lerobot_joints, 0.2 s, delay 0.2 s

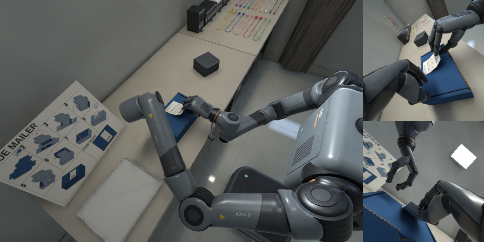R joints 21 16 -52 106 -55 -68 72, 585 2 923, 78 -8 -62, 62 -1 78, 0, tips 17 34 122, 23 46 123, 6 46 124, -13 48 121. L joints 57 39 -31 82 85 -82 -37, 655 108 926, 2 -1 -100, -23 97 -2, 21, tips 17 -28 124, 25 -66 125, 6 -65 125, -14 -66 121. Torso joints 560. Base. Camera 320 418 1565, 31 -45 -84, -85 -52 -4
{"right_j1.pos": 21.4, "right_j2.pos": 16.2, "right_j3.pos": -51.8, "right_j4.pos": 106.3, "right_j5.pos": -55.0, "right_j6.pos": -68.0, "right_j7.pos": 71.8, "right_grip.pos": 0, "right_thumb_x.pos": 16.8, "right_thumb_y.pos": 33.6, "right_thumb_z.pos": 122.4, "right_index_x.pos": 23.4, "right_index_y.pos": 46.5, "right_index_z.pos": 123.4, "right_middle_x.pos": 5.6, "right_middle_y.pos": 46.1, "right_middle_z.pos": 123.9, "right_ring_x.pos": -12.6, "right_ring_y.pos": 47.8, "right_ring_z.pos": 121.3, "left_j1.pos": 57.2, "left_j2.pos": 39.1, "left_j3.pos": -30.7, "left_j4.pos": 81.5, "left_j5.pos": 84.8, "left_j6.pos": -82.5, "left_j7.pos": -36.9, "left_grip.pos": 22, "left_thumb_x.pos": 16.7, "left_thumb_y.pos": -27.8, "left_thumb_z.pos": 123.7, "left_index_x.pos": 25.2, "left_index_y.pos": -65.7, "left_index_z.pos": 124.9, "left_middle_x.pos": 5.6, "left_middle_y.pos": -65.3, "left_middle_z.pos": 125.0, "left_ring_x.pos": -14.2, "left_ring_y.pos": -65.6, "left_ring_z.pos": 121.2, "t1.pos": 560.4, "forward.pos": 0.0, "left.pos": 0.0, "turn_left.pos": 0.0}

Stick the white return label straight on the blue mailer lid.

{"right_j1.pos": 18.6, "right_j2.pos": 17.1, "right_j3.pos": -53.7, "right_j4.pos": 105.9, "right_j5.pos": -58.4, "right_j6.pos": -67.6, "right_j7.pos": 75.1, "right_grip.pos": 0, "right_thumb_x.pos": 17.8, "right_thumb_y.pos": 42.4, "right_thumb_z.pos": 119.9, "right_index_x.pos": 23.3, "right_index_y.pos": 41.6, "right_index_z.pos": 121.5, "right_middle_x.pos": 5.6, "right_middle_y.pos": 42.9, "right_middle_z.pos": 122.1, "right_ring_x.pos": -12.3, "right_ring_y.pos": 48.4, "right_ring_z.pos": 121.3, "left_j1.pos": 67.3, "left_j2.pos": 33.9, "left_j3.pos": -37.4, "left_j4.pos": 70.3, "left_j5.pos": 85.2, "left_j6.pos": -92.9, "left_j7.pos": -44.9, "left_grip.pos": 22, "left_thumb_x.pos": 16.9, "left_thumb_y.pos": -27.3, "left_thumb_z.pos": 124.3, "left_index_x.pos": 25.1, "left_index_y.pos": -65.7, "left_index_z.pos": 124.9, "left_middle_x.pos": 5.6, "left_middle_y.pos": -65.3, "left_middle_z.pos": 125.0, "left_ring_x.pos": -14.3, "left_ring_y.pos": -65.6, "left_ring_z.pos": 121.2, "t1.pos": 560.4, "forward.pos": 0.0, "left.pos": 0.0, "turn_left.pos": 0.0}
